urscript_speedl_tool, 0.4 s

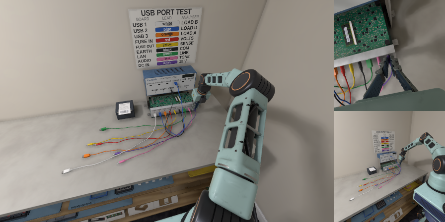R 195 647 760, -8 95 29, 97 1 24, 9. Base. Camera 1555, 0 67 75, 100 0 0

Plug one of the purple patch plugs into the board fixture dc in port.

speedl(in_tool([0.003, 0.000, 0.001, 0.01, 0.02, 0.00]), a=5)
rq_move(255)
set_base([0.000, 0.000, 0.000])
